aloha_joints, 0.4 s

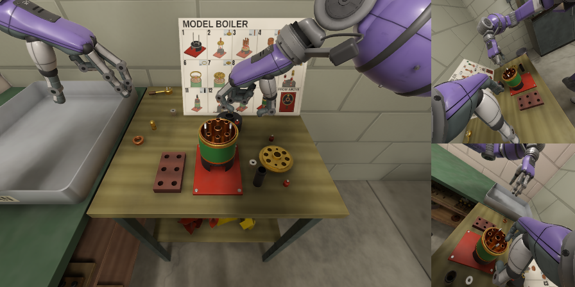R joints 114 44 -68 104 103 -72 -21, 490 -63 170, -1 2 -100, 18 98 1, 30, tips 16 15 110, 16 77 109, 6 44 74, -10 40 66. L joints 110 62 -50 102 112 -89 -32, 473 224 234, 0 0 -100, -26 97 0, 96, tips 15 10 124, 24 -102 126, 6 -104 126, -10 -40 66. Torso joints 354. Base. Head 0 48. Camera 186 0 412, 67 0 -74, 0 -100 0
[1.926, 1.084, -0.874, 1.773, 1.953, -1.559, -0.552, 1.00, 0.015, 0.010, 0.124, 0.024, -0.102, 0.126, 0.006, -0.104, 0.126, -0.010, -0.040, 0.066, 1.995, 0.773, -1.187, 1.820, 1.793, -1.262, -0.362, 0.32, 0.016, 0.015, 0.110, 0.016, 0.077, 0.109, 0.006, 0.044, 0.074, -0.010, 0.040, 0.066, 0.354, 0.000, 0.000, 0.000, -0.001, 0.838]

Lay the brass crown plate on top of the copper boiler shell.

[1.927, 1.083, -0.874, 1.773, 1.952, -1.560, -0.551, 1.00, 0.015, 0.010, 0.124, 0.024, -0.103, 0.126, 0.006, -0.104, 0.126, -0.010, -0.040, 0.065, 1.901, 0.908, -1.132, 1.758, 1.895, -1.349, -0.682, 0.24, 0.016, 0.020, 0.106, 0.017, 0.071, 0.107, 0.006, 0.044, 0.074, -0.010, 0.040, 0.066, 0.354, 0.000, 0.000, 0.000, -0.002, 0.837]
